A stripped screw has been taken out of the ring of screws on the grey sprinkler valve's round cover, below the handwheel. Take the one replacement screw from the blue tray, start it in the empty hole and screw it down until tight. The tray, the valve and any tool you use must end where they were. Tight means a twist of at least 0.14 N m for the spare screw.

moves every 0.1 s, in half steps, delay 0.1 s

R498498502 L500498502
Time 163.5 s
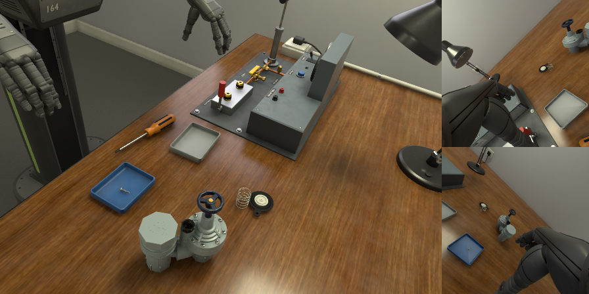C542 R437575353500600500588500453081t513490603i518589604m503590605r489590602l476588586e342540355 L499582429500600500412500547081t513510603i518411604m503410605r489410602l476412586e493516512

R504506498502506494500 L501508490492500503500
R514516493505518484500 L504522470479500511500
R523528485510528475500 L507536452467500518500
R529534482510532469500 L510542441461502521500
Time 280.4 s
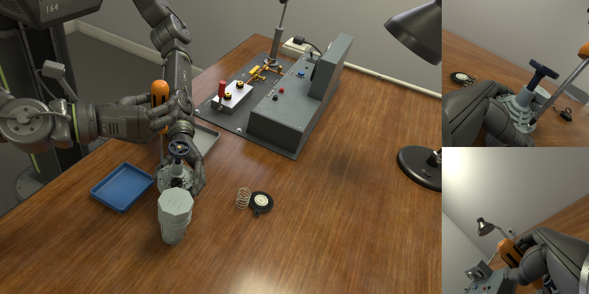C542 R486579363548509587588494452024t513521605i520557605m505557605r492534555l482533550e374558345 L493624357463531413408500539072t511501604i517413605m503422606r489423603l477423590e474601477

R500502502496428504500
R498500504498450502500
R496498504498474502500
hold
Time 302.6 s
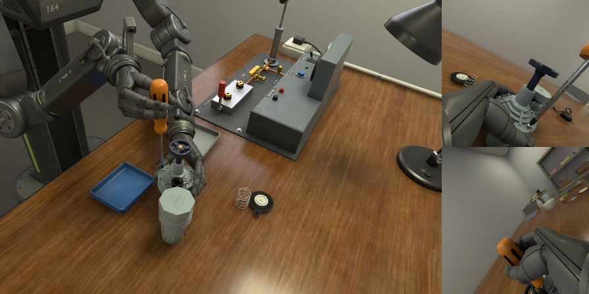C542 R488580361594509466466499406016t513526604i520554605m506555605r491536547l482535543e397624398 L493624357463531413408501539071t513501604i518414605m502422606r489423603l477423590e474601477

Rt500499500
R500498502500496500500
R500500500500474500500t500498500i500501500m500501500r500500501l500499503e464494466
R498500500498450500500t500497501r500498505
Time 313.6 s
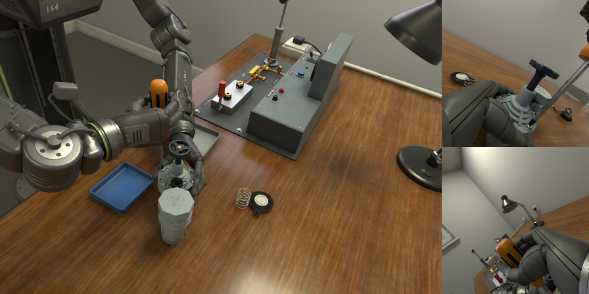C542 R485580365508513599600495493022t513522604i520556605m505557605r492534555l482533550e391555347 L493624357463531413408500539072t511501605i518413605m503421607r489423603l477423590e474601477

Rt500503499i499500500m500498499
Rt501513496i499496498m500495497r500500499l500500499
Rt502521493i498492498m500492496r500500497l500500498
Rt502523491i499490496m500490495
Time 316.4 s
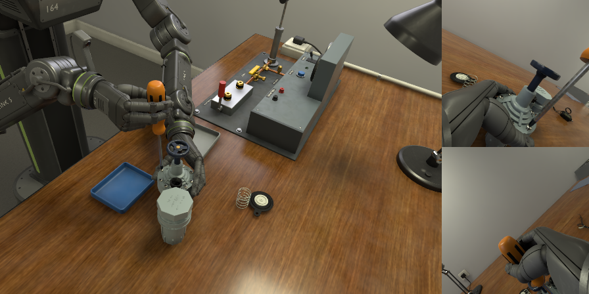C542 R487581363596510526527496404009t513529603i520551604m505549604r492536547l482534543e378621384 L493624357463531413408501540072t511501604i518413605m503421607r489423603l477423590e474601477

R506500504502562498500t498518492m500496498l500501500e571524583
R506498504502562498500e564510558
R506498504502562498500e562500540 Lt503480501m499514498
R504498504500558496500e562496536
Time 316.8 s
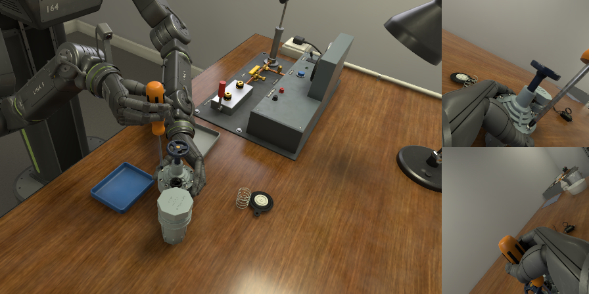C542 R487581362599510493493498400009t514529603i520551604m505549604r492536547l482535543e389626399 L493624357463531412408501539071t511501604i518413605m503421607r489423603l477423590e474601477

R504496506500542496500
R506496506498524496500
hold
hold
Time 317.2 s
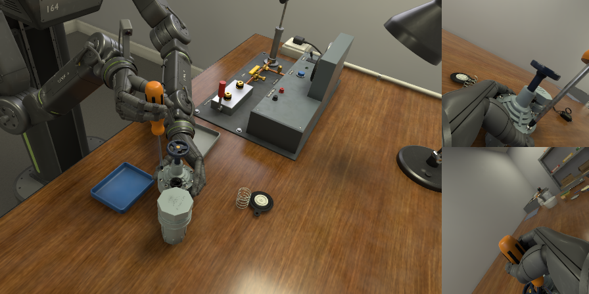C542 R487581361594510467467499406009t514529603i520552604m505549604r492536547l482535543e397626404 L493624357463531412408501540071t511501604i518413605m503421607r489423603l477423590e474601477

R504498504 Lt504480501i498509502
Rt496517493
R504496504
R506494506
R506492506t498509497i499496499m500498499
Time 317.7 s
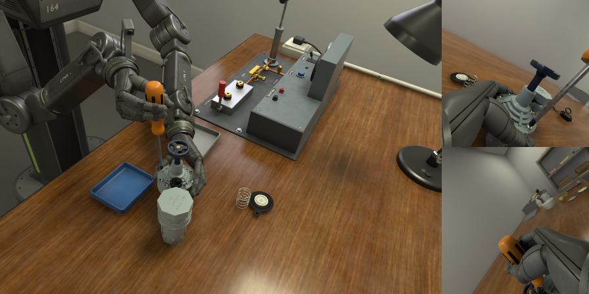C542 R487581361594509466466499406009t514529603i520552604m505549604r492536547l482535543e397626405 L493624357463531413408501540071t512501604i518414605m503421607r489423603l477423590e474601477

Rt501500500i500499500m500499500
Rt500499500i500501500m500501500
Rt500499500i500501500m500502500
Rt499499500i500502500m500503500 Lt500480501
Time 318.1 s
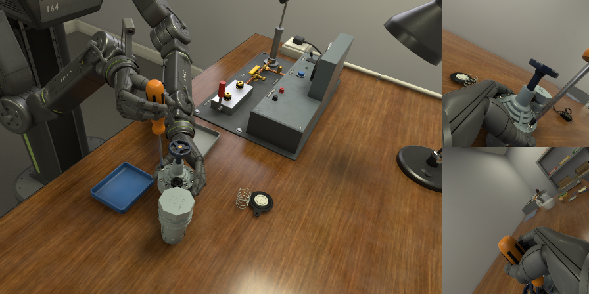C542 R487580361593509466466499406012t515527603i520553605m506550604r492536547l482535543e398626405 L493624357463531412408501540071t514501605i517414605m502422607r489423603l477423590e474601477

Ri500502500
Rt499499500
R502496502500500500500 Lt498480501m500513498
R500498502500486500500t500500499i500499500e484496473
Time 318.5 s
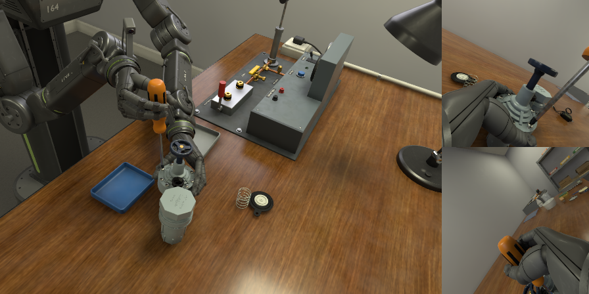C542 R488580361594509466466499406016t514526603i520555604m506552604r492536547l482535543e398626405 L493624357463531413408500539071t515501605i517414605m502422607r489423603l477423590e474601477

R500498500498462500500t500500499e446490430
R498498500498438500500 Lt497480501i499507502
R498498500496424502500e394464373
R496498502496418502500
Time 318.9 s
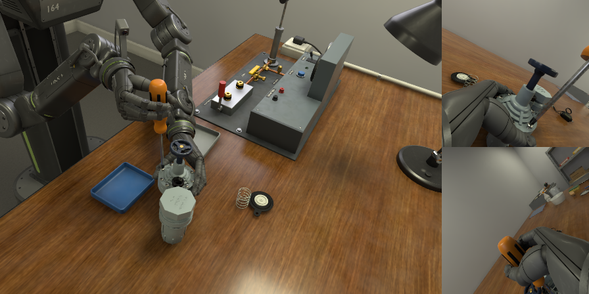C542 R488580361598509481481498402016t514525603i520554604m506553604r492536547l482535543e392625397 L493624357463531413408500539071t514501605i517414605m502422606r489423603l477423590e474601477

R496498504496416502500
R496498506498416500500e393390351
R498496504498414500500
R496496502500424500500
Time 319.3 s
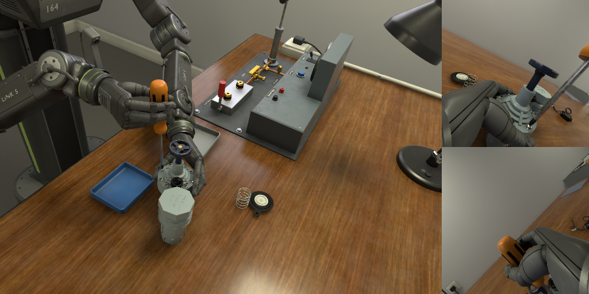C542 R488580363596510525526496403016t514525602i520554604m506553604r492536547l482535543e375615375 L493624357463531413408500539072t512501605i517412605m502422606r489423603l477423590e474601477

R494494496500442502500t500501501
R492494495500458500500
R496496498500466500500
R500496502498470500500 Lt497480501
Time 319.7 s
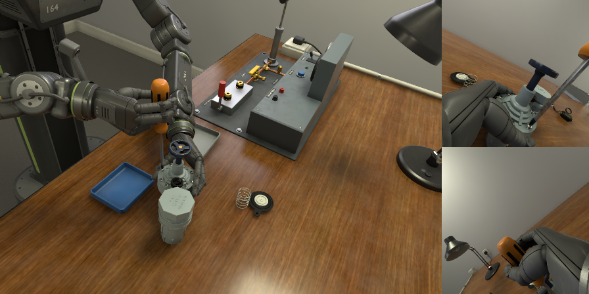C542 R487580365581510558559496419016t514525603i520554604m506553604r492536547l482535543e365592356 L493624357463531413408500539072t513501605i517412605m502422606r489423603l477423590e474601477

R498498500498472502500
R496498496498472500500t500501499
R493498490500474500500
R493498490500474500500t500502499
